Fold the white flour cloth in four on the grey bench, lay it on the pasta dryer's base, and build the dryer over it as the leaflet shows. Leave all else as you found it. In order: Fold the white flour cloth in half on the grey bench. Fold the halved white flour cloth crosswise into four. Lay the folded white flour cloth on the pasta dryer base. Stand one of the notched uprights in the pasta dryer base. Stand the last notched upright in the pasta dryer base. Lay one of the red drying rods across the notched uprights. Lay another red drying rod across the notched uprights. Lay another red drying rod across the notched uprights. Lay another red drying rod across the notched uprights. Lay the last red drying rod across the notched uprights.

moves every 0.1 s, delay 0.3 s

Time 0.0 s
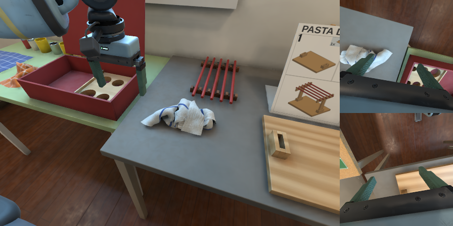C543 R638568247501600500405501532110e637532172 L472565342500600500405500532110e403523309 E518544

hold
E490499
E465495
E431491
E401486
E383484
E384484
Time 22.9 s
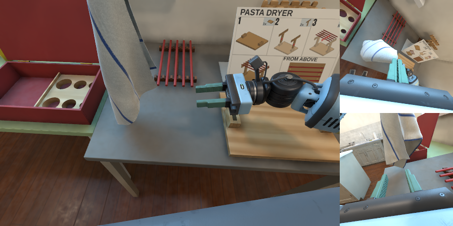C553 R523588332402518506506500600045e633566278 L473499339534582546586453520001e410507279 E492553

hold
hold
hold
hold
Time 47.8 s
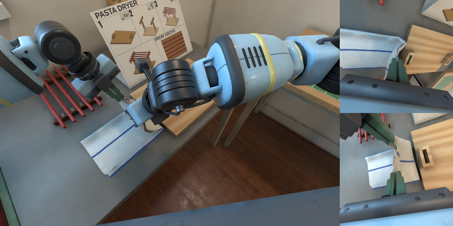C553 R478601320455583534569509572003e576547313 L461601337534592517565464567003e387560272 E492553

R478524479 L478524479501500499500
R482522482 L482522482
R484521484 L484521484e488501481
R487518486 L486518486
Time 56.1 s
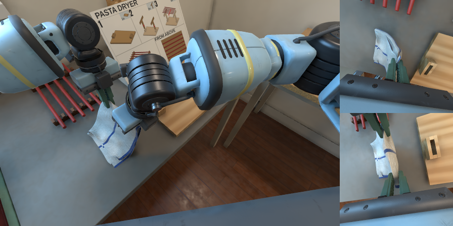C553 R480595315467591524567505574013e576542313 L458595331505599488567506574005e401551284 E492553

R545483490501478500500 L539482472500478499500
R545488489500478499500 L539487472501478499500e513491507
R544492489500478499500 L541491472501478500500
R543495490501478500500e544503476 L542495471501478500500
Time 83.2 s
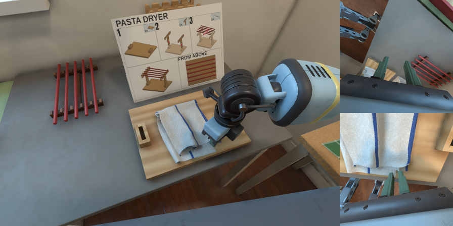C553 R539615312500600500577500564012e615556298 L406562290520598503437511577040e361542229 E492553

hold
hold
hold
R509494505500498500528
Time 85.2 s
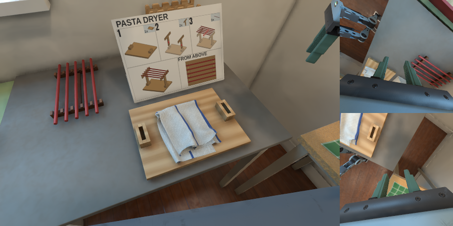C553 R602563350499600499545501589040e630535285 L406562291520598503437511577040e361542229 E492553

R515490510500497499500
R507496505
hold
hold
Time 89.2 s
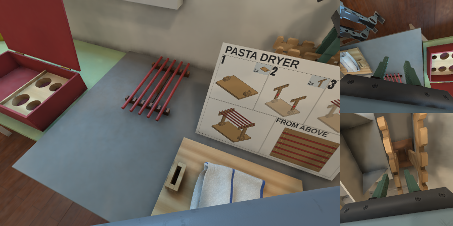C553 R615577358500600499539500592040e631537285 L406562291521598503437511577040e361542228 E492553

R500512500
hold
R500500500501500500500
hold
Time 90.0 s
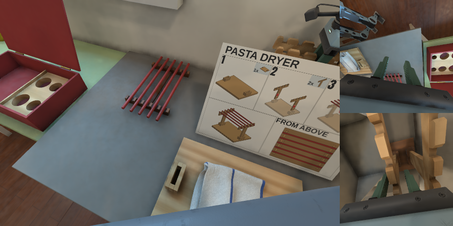C553 R615585358500600500539500592040e632540284 L406562291520598503437511577040e361542228 E492553

hold
hold
hold
hold
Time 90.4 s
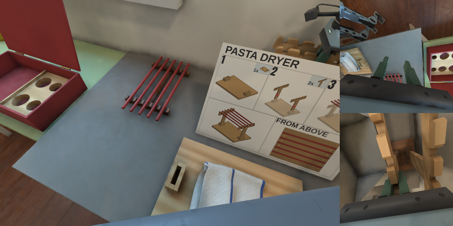C553 R615585358500600500539500592012e632540283 L406562291521598503437511577040e361542228 E492553

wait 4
R499500498
R498500496
R498500495
R497500494
R497500494
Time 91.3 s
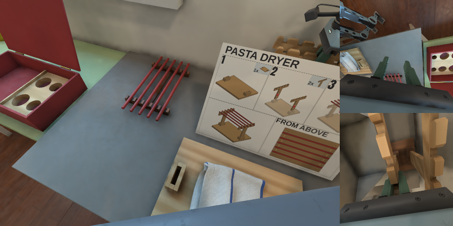C553 R615585357500600501539499592012e633541283 L406562291520598503437511577040e361542228 E492553

R497500494
R498500494
R498500495
R498499495
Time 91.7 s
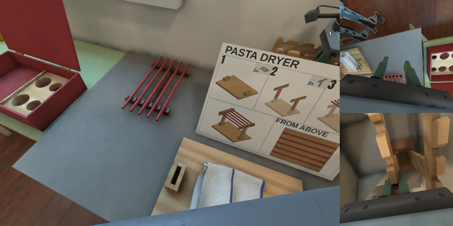C553 R614585355500600501539499592012e634541281 L406562291521598503437511577040e361542228 E492553

R498499495499501500500
R497499495
R497499495
R498499494
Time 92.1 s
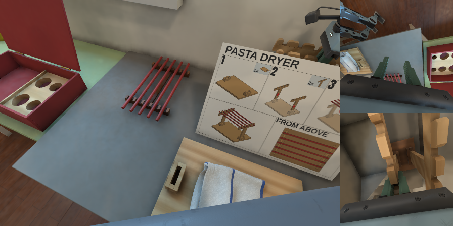C553 R613585353500600501539499592012e635541280 L406562290520598503437511577040e361542228 E492553

R498500495
R499500497
hold
hold
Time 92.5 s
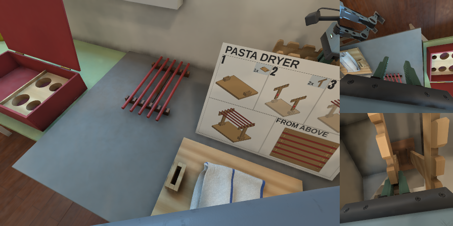C553 R612585351501600501540499592012e636541279 L406562291520598503437511577040e361542228 E492553

hold
R500495500
R500488502
R500477502e496489506
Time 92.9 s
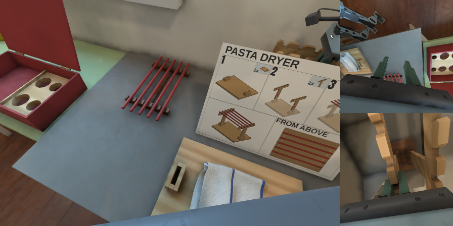C553 R612585351500600501540499592012e636541278 L406562290520598503437511577040e361542228 E492553

R501468501
R500460501
R500455502
R498448502
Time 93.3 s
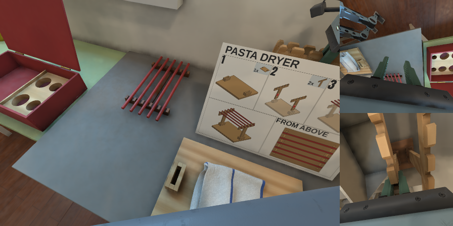C553 R612576351500600500540500592012e635537280 L406562290520598503437511577040e361542228 E492553

R494444500501500500500e488471508
R482446498508503500500e495473498
R471449497516506500500
R463456495519507501500
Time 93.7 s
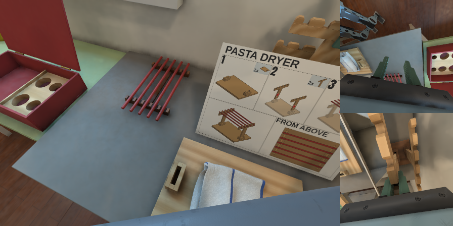C553 R611555352500600500540500592012e630529283 L406562290520598503437511577040e361542228 E492553

R459459494520507501500
R456462490518505501500
R455465486514501501500
R454469480508496501500e490483503
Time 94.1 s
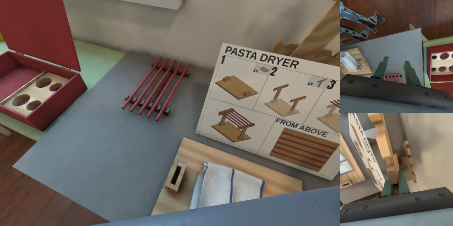C553 R596535350501596527548476584012e631523280 L406563291520598503437511577040e361542228 E492553

R454474475503493501500e487481505
R453480472501492501500e486482506
R453487470e485484507
R456503468497509503500e483486509
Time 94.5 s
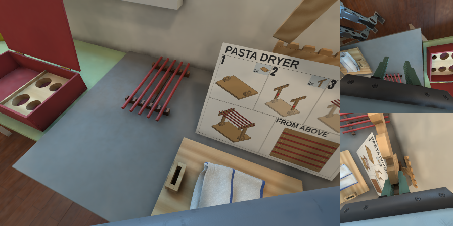C553 R576521342498592540546465582012e627515282 L406562290520598503437511577040e361542228 E492553

R458517466494524505500e481487510
R461526466492531505500e480488511
R462530466492532505500
R462530465492532506500
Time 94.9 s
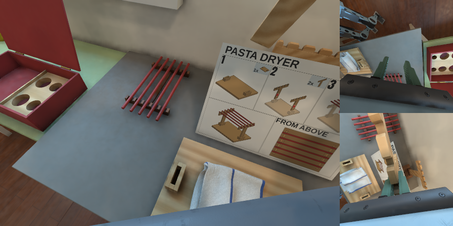C553 R557522328499593537557470576012e620509285 L406562291520598503437511577040e361542228 E492553

R462531465492532506500
R462531465492533506500
R461530465492533506500
R461530465491532506500
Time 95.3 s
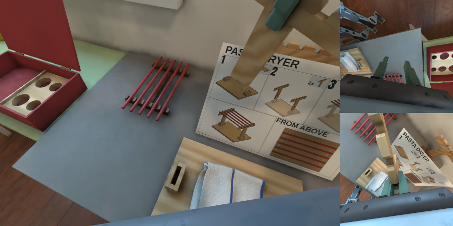C553 R540535313506597525588483544012e609505291 L406562291520598503437511577040e361542228 E492553

R461530465492532506500
R461530466492532506500
R461531466492531506500
R468533473494525505500
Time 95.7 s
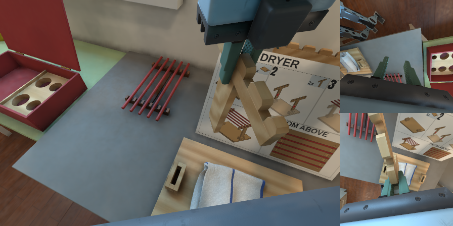C553 R523548298506599510600494500012e596502296 L406562290520598503437511577040e361542228 E492553

R477536481496518504500
R488534491498509502500
R496529497499503501500
R500517500
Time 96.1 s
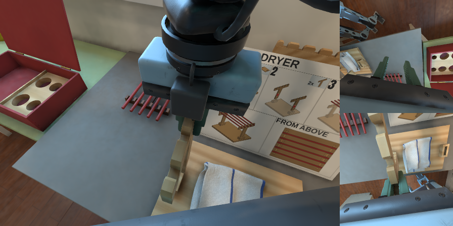C553 R509563286501600500593499464012e584502300 L406562291520598503437511577040e361542229 E492553

R500505500
hold
R500499500
hold
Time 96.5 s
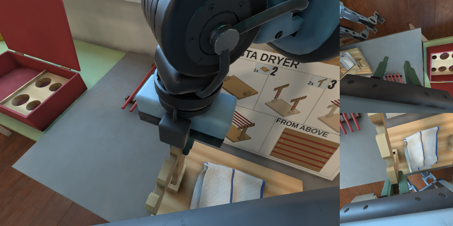C553 R508571285500600499592500461012e583506302 L406562290520598503437511577040e361542228 E492553

R500502501
R499504502501500500500
R499505501502500500500
R499505501
R499505501
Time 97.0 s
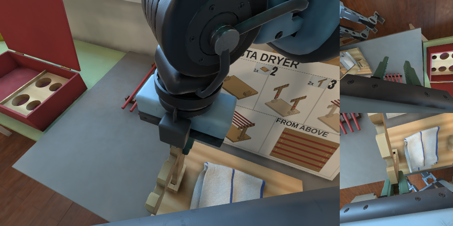C553 R508571286500600499592500461012e582506303 L406562290520598503437511577040e361542228 E492553

R500505501
R500505500501500501500
R500505500
R500505500500500500500
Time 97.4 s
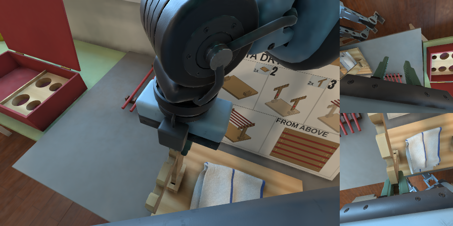C553 R508574286500600501592501461012e582507303 L406562290520598503437511577040e361542228 E492553

R500505500
R500506500
R500506500
R500505500
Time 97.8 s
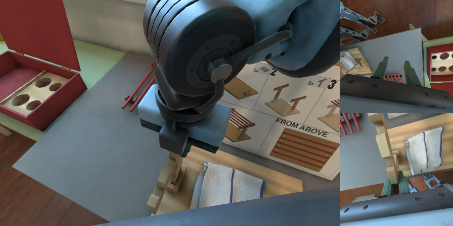C553 R508576286499600501592501461012e582508304 L406562290520598503437511577040e361542228 E492553

R500505500
R500505500
R500505499
R500505500
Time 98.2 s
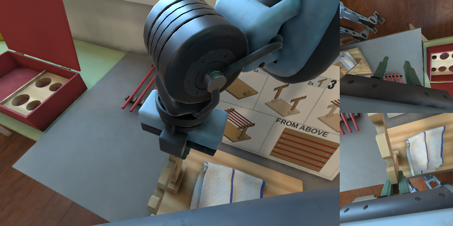C553 R508579286499600501592501461012e581509304 L406562290520598503437511577040e361542228 E492553

R500505500
R500505500
R500505500
R500505500
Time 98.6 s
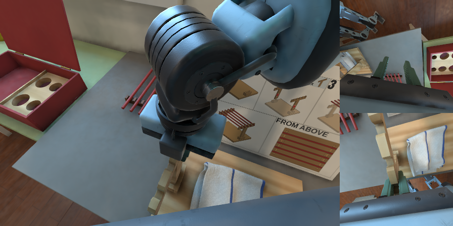C553 R508581286499600501592501461012e581510305 L406562291520598503437511577040e361542228 E492553

R500505500
R500505500e499499500
R500505500
hold
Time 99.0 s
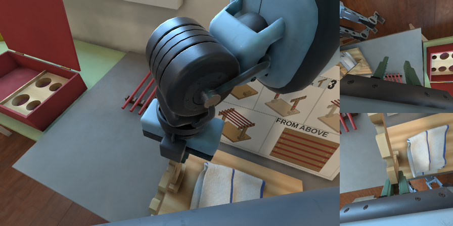C553 R508584286499600501592501461012e580511306 L406562290520598503437511577040e361542228 E492553

hold
hold
R500501500500500500528
hold
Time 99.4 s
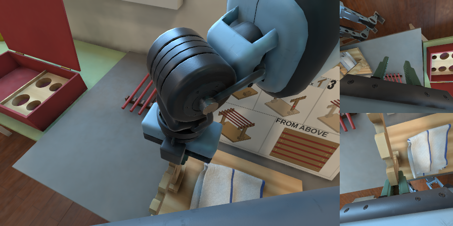C553 R508585286499600501592501461012e580511306 L406562291521598503437511577040e361542228 E492553

hold
hold
R500497500
R500484500
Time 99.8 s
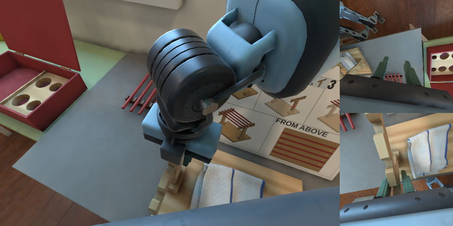C553 R508586286499600501592501461039e580511306 L406562291520598503437511577040e361542228 E492553

R501468500
R501457501
R503453503500499500500
R517459513500492499500
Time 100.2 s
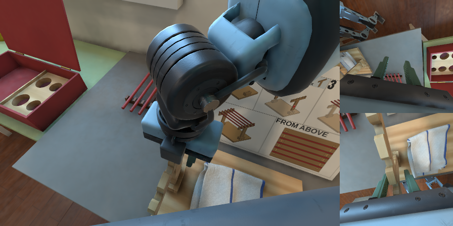C553 R508581286499600501592501461040e581508304 L406562291521598503437511577040e361542228 E492553

R533470524500483499500
R545483533500478499500e548513490
R550491537501476499500
R552494538501475499500
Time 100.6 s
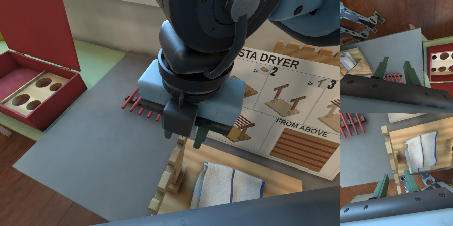C553 R513563290500600501595501469040e592505300 L406563291521598503437511577040e361542229 E492553

R551495538500474499500
R551496538501474498500
R552495539501474498500e532517483
R552495539501475498500e527514483
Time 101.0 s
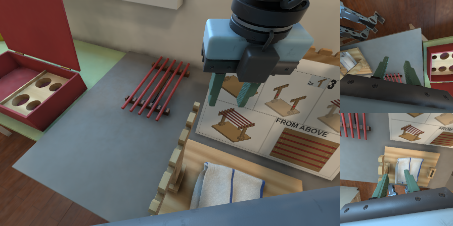C553 R534558305500600502600500504040e612515294 L406562291521598503437511577040e361542228 E492553

R551495538501475499500e522513485
R551495538501474499500e518512487
R551495539501475499500e513509490
R551497539501476498500
